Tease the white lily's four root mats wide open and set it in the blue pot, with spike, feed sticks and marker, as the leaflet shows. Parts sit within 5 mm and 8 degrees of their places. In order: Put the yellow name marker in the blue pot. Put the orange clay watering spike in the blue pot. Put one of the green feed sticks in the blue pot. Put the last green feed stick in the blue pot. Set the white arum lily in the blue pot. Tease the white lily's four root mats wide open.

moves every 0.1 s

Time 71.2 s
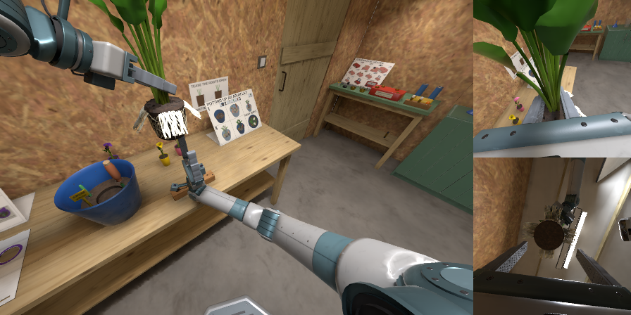C542 R459577351500400501549499413128e534638309 L453541357541556572587500451034e356516263

L441524497500494500500e471529465
L439525497500494500500e472531464
L438525497500493500500e474532463
L437526497500493500500e477530462
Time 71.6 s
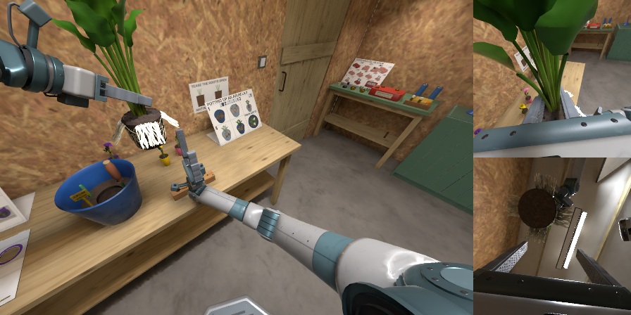C542 R459577351500400501549499413128e534638309 L434549357536555575590500457034e347525251

L437525496500493501500
L437525496500493501500
L438525496500493501500
L438525497501493500500
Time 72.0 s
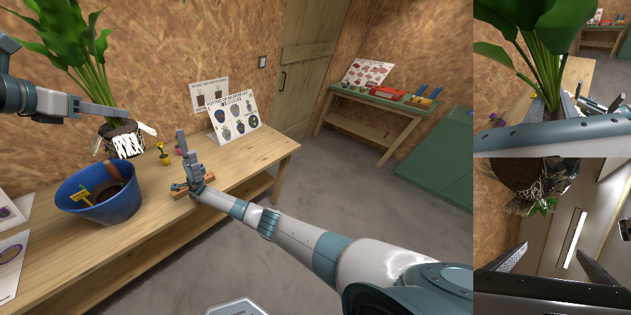C542 R460577351500400501549499413128e535638309 L413558356530555578593501464034e341535239

L437526497501494500500
L437525496501494500500
L437525496500493500500e493520468
L438524496500493500500e495517471
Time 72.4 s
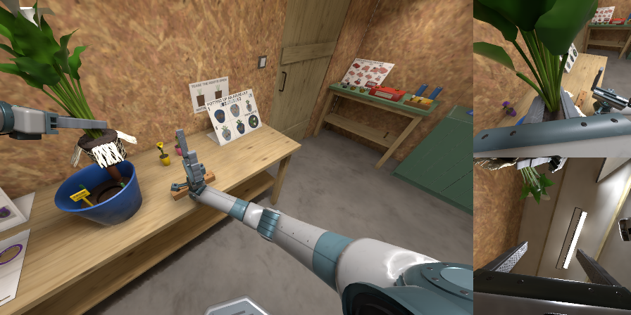C542 R460577351500400501549499413128e535638309 L393567355525554580595500470034e337544227

L439524496500493500500e496516473
L444522496500494501500e497514477
L451519497500495500500
L463514497500496501500
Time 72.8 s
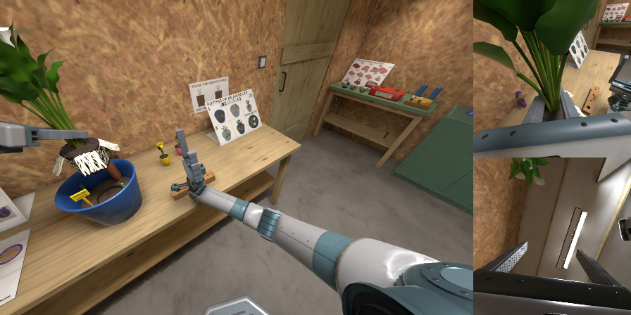C542 R460577351500400501549499413128e535638310 L374575355519554582597501477034e336549219

L475509498500497500500
L486504498
hold
L498498498
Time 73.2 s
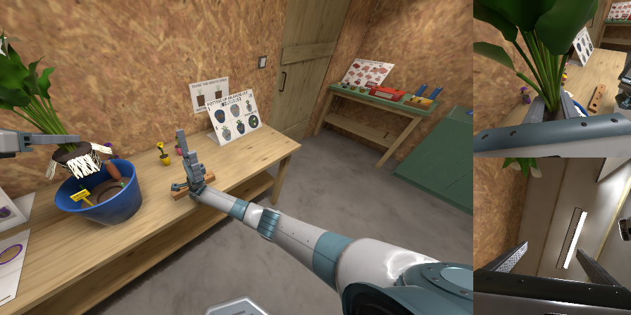C542 R460577351500400501549499413128e535638309 L367578355517554582598500479034e336550217

hold
hold
hold
L502508499500497500500
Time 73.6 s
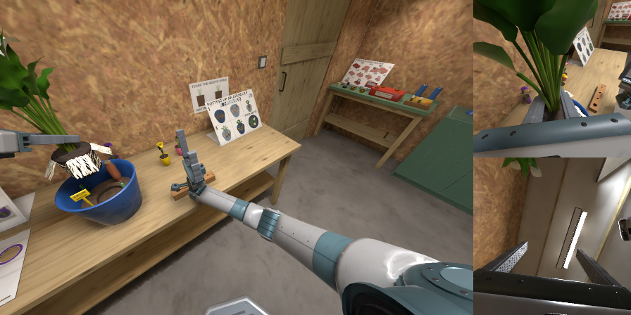C542 R460577351500400501549499413128e535638309 L366578355517554582598501479034e336550216

L502520500500495500500
L502536500500494500500
L502544499
L502551498500498500500
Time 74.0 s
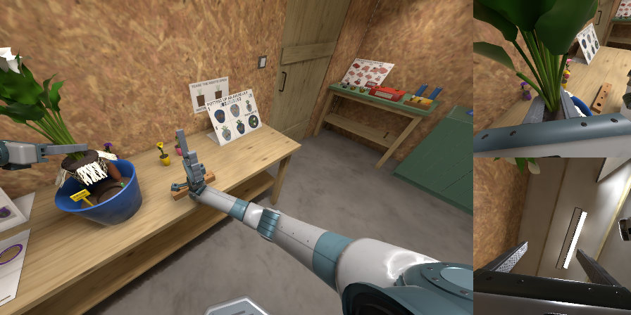C542 R460577351500400501549499413128e535638309 L366590355512554583599501485034e336552217

L502552498
L502551498
L502546498e501508508
L502539497499501500500e501505506
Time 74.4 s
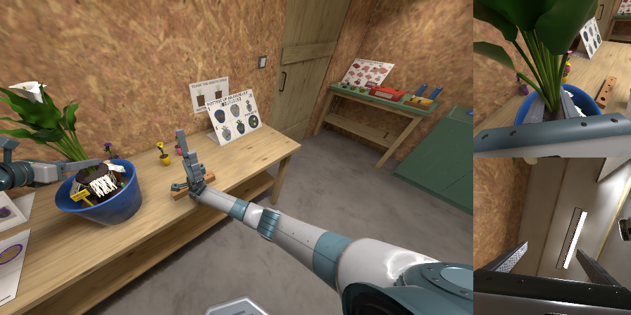C542 R460577351500400501549499413128e535639309 L366607355512554583599501485034e336556217

L501533497500503500500
L501527497500504501500
L500524497500504501500
L501521497
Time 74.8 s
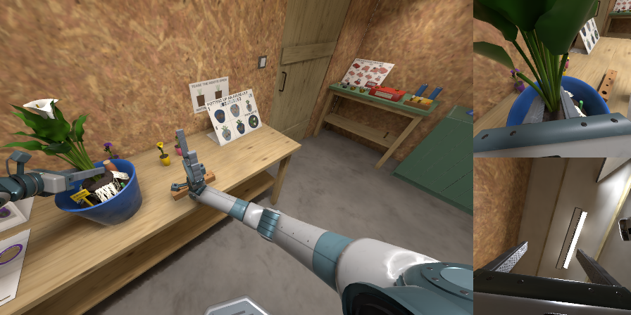C542 R460577351500400501549499413128e535638310 L366616355515554583598501481034e336558218

L501518498
L502512498
hold
hold
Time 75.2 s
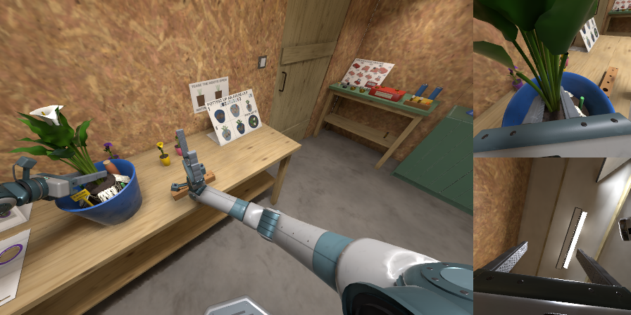C542 R460577351500400501549499413128e535638310 L366620355516553583598501481034e336559219

hold
hold
L502501499499501500522
hold
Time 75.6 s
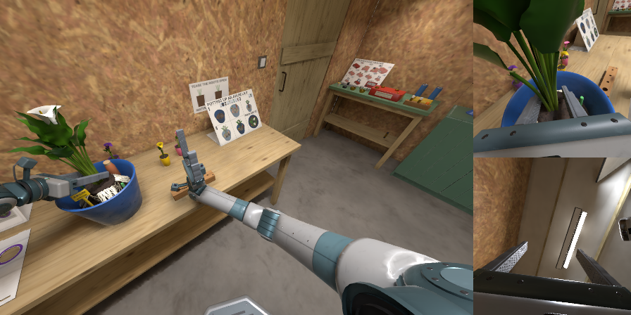C542 R460577351500400501549499413128e534638310 L366621355516554583598501480056e336559219

hold
hold
hold
hold
Le501506500
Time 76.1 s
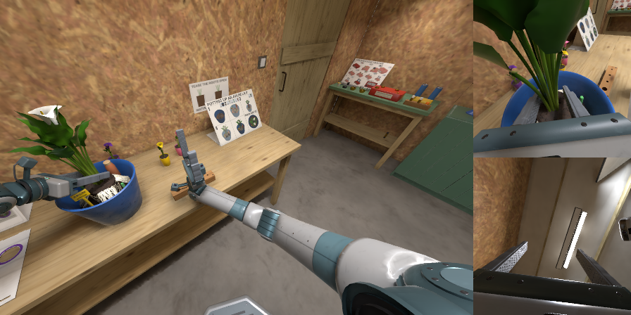C542 R460577351500400501549499413128e534638310 L366621355517554582598501480056e336559220

hold
Re498500501 Le500513498
hold
Le501513498
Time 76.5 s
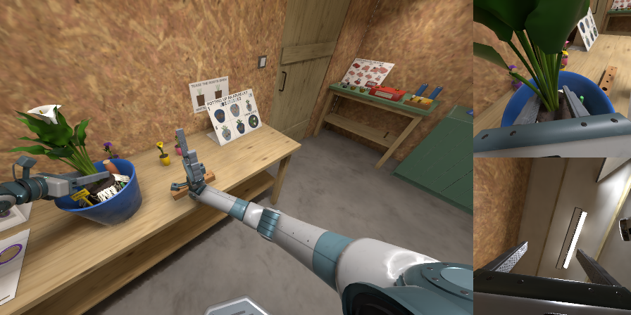C542 R460577351500400501549499413128e535638310 L366620355517554582598501480056e336561219

hold
Le501514498
hold
Le501514498
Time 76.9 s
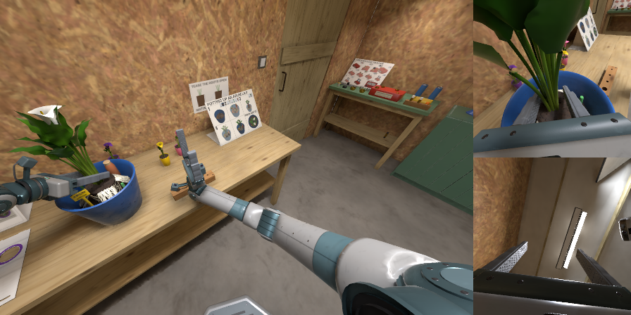C542 R460577351500400501549499413128e535638310 L366621355517554582598501480056e336565218

hold
Le501513498
Le501513498
Le502516499
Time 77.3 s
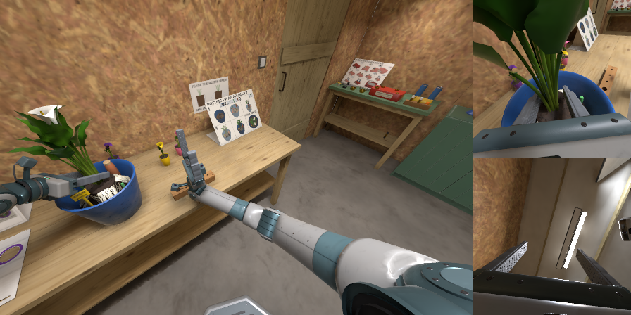C542 R460577351500400501549499413128e534638310 L366621355517554582598501480056e336569217

hold
L501499499e502515499
Le502515499
Le503519500
